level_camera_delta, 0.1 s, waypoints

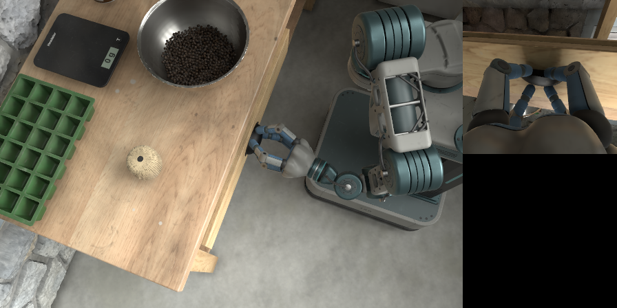R -10 1063 354, -87 3 50, -39 -67 -63, 38, tips 0 -32 156, 24 0 156, 0 25 156, -27 0 156. Camera 1112, -7 96 28, 100 8 0

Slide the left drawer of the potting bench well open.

R585499467499499499485t500519491i472500483m500469482r532500481
